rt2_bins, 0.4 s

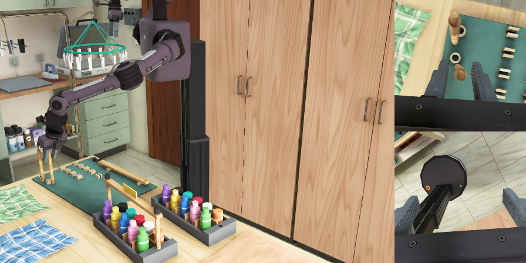R 223 -284 565, 12 6 -99, 2 -100 -6, 110. L 621 205 132, 22 -36 -91, -85 -53 0, 30. Base. Camera 636 1920 827, -35 -87 -34, -93 37 0

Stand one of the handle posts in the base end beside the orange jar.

0 128 128 128 128 128 128 0 128 128 128 128 128 128 255 128 128 128
